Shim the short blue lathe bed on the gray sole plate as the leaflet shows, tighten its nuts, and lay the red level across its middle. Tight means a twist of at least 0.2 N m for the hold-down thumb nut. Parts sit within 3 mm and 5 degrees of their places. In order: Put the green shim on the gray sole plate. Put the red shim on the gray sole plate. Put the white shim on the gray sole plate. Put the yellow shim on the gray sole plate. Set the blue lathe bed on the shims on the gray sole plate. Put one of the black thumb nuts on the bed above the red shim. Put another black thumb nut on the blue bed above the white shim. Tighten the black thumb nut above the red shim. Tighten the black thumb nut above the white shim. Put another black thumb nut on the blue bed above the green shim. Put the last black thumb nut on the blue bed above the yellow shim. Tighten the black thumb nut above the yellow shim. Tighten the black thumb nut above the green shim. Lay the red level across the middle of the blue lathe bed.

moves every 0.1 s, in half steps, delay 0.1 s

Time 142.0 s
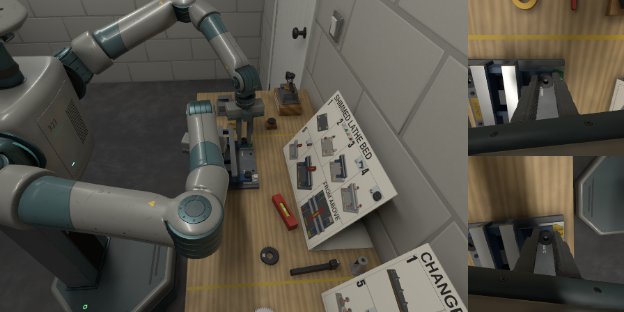C546 R478683400500600500403500525025e481615316 L509683444500600500598500520025e458577501

R498498500500624500500e500502504 L498498500500548500500
R498498500500634500500 L498498500500590500500
R498498500500636500500 L498498500500622500500
R498498500500636500500 L498498500500632498500
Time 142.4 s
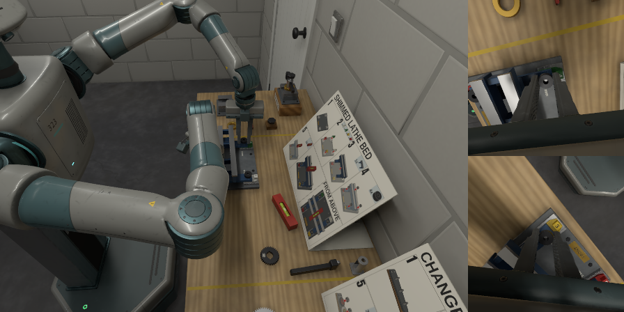C546 R478683400500600500446500584025e481615316 L509683444500600500598500479025e459579503

R498498498500638500500 L500498500500634498500
R498498498500638500500 L500498500500634498500
R498498498500638500500e500502500 L500498500500636498500e502522506
R498498498500636500500 L500498498500636498500
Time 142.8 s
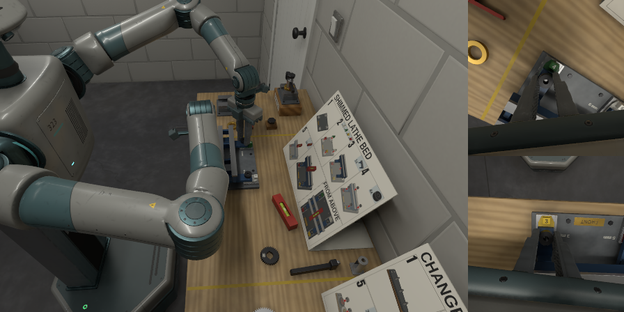C546 R478684400500600500525500597025e481616316 L509683445500600500553500415025e459584506

R498498498500636500500 L500498498500636498500
R498498498500636500500 L500498498500634498500
R498498498500638500500 L500498498500634498500
R498498498500638498500 L500498498500634498500
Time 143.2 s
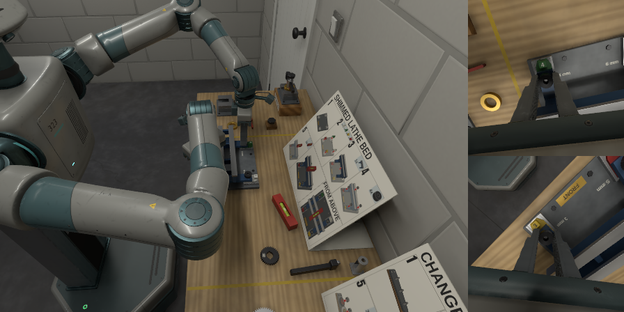C546 R478684400500600500587500549025e481617316 L509683445500600500476500403025e458587507

R498498498500638498500 L500498498500636498500e502518504
R498498498500636500500 L500498498500636498500
R496498498500636500500 L500498496500636498500
R496498498500636500500 L500498496500634498500
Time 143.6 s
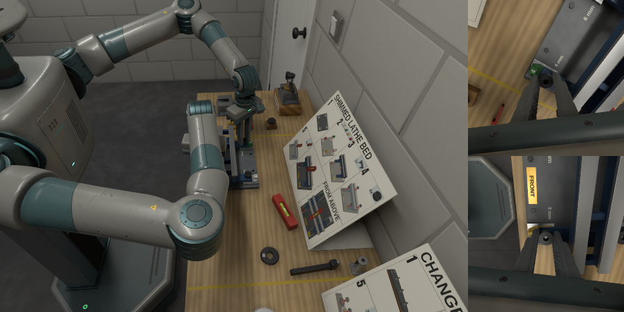C546 R478684400500600500596500470025e481619316 L509683445500600500414500450025e458590509

R496498498500636498500 L500498496500636500500e504518500
R496498498500636498500 L500498496500636500500
R496498498500638498500 L500498496500636498500
R496498498500638500500e500504498 L498498496500634498500
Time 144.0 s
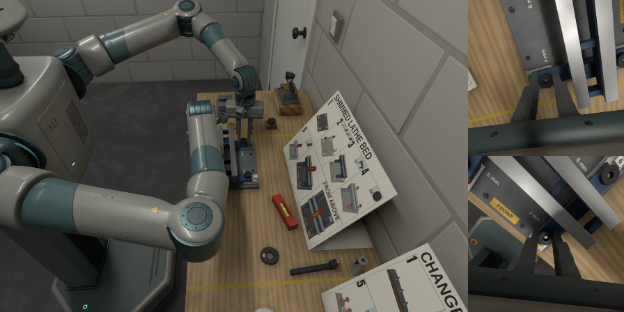C546 R478684400501600500544499410025e481620316 L509683445500600500404500527025e459593510

R496498498500638500500 L498498496500634498500
R496498498502636500500 L498498496500634500500e502512500
R496498498502636500500 L498498496500636500500
R496498498502636500500 L498498496500636500500
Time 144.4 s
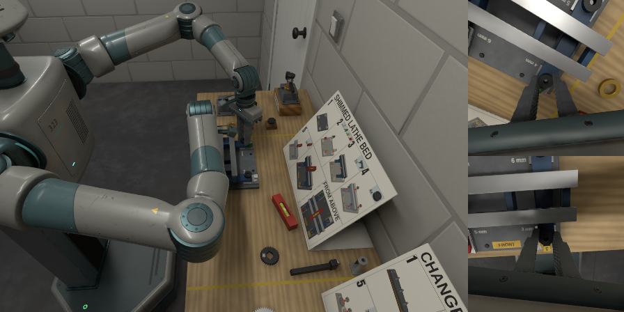C546 R478684400500600500465500406025e481621316 L509683445500600500452500588025e459595510

R496498498500636500500 L498498496500636500500
R496498500500626500500 L498498496500634500500e502512500
R496498500500588500500 L496498498500634500500
L496498498500624500500
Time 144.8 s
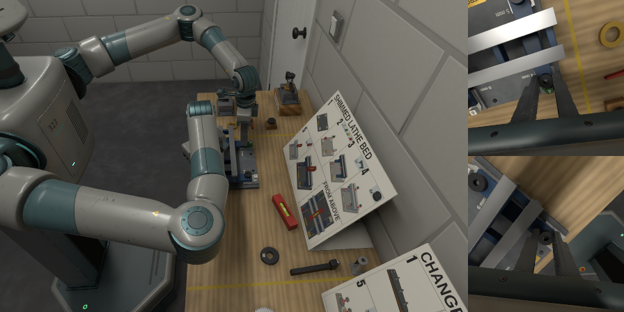C546 R478684400500600500412500453025e480623316 L510683445500600500530500596025e459597511

L498498498500588500500
hold
hold
hold
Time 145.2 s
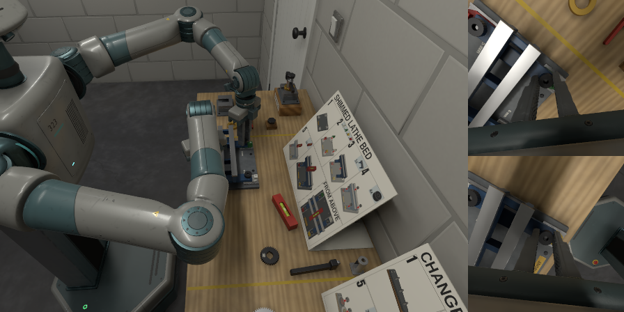C546 R478684400500600499409500459025e480623316 L509683445500600500563500577025e459598511

hold
R496498500500500500515 L498498498500500498515
R496498500500500500509 L498498498500500498509
R498498498
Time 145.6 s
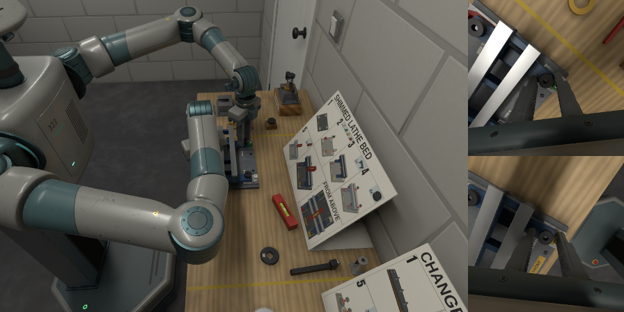C546 R477684400500600499409500459034e480623317 L509683444501600500563500577034e458598511

hold
L498498500500490500500
L498498500500450502500e504492492
R498498500500490500500 L496498500500408502500
